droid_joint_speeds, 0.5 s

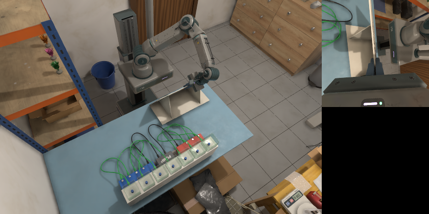R joints -70 51 -76 98 26 96 70, 430 126 249, -47 -31 -83, -87 1 49, 3. Torso joints 509. Base. Camera 1020 -444 1266, -45 29 -84, 52 85 2

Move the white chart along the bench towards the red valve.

[0.16, 0.05, 0.06, -0.09, 0.00, -0.03, -0.06, 1.00, 0.000, 0.000, 0.000, 0.000]
